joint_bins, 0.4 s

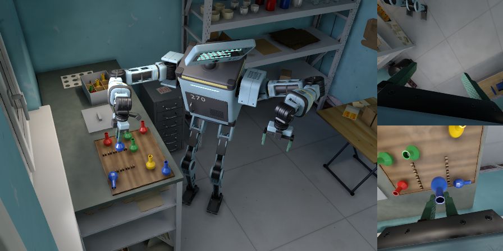R joints 118 44 -86 86 81 -97 81, 590 -305 205, 16 -14 -98, 64 77 0, 21. L joints 21 111 12 112 113 -90 25, 378 456 262, 0 0 -100, 0 100 0, 110. Torso joints 439. Base. Camera 1674 485 1376, -72 -27 -64, -38 93 3

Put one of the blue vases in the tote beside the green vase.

125 185 136 179 131 124 121 0 128 128 128 128 128 128 128 255 128 128 128 128
